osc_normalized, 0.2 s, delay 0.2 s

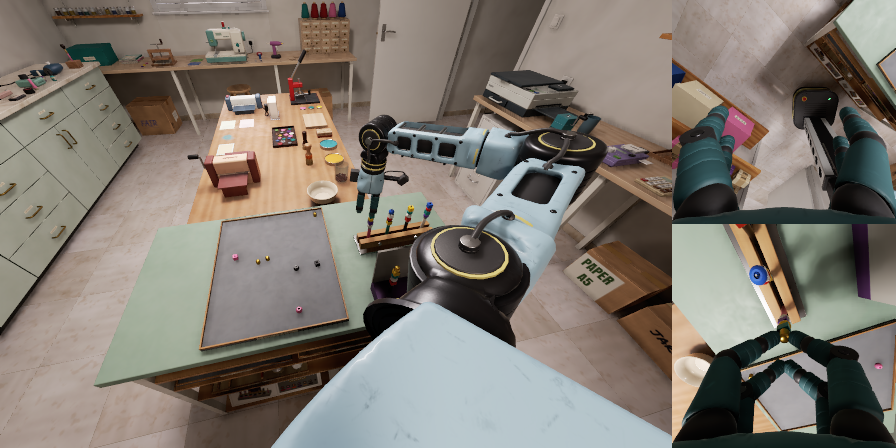R 325 -529 157, 3 2 -100, -45 89 0, 6, tips 18 -11 130, 19 12 130, -19 6 130, -19 -5 130. L 402 318 359, 0 0 -100, 0 -100 0, 112, tips 19 66 131, 19 -66 131, -19 -66 131, -19 66 131. Base. Head -54 46. Camera 99 -67 619, 40 -57 -72, -81 -58 0

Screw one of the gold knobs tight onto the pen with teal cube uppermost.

[-0.017, -0.050, -0.001, -0.002, 0.001, -0.650, 1.00, 0.000, 0.000, 0.000, 0.000, 0.000, 0.000, 0.000, 0.000, 0.000, 0.000, 0.000, 0.000, 0.000, 0.000, 0.000, 0.000, 0.000, 0.000, -1.00, 0.000, 0.000, 0.000, 0.000, 0.000, 0.000, 0.000, 0.000, 0.000, 0.000, 0.000, 0.000, 0.000, 0.000, 0.000, 0.000, 0.000]
